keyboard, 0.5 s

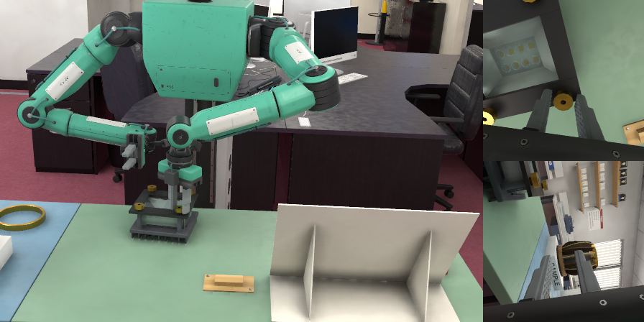R -321 679 1759, -13 0 -99, 0 -100 0, 30. L -135 700 1489, 0 100 1, 84 1 -55, 31. Base. Camera 805, 1 35 93, 100 -4 0

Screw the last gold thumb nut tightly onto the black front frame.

L> q64
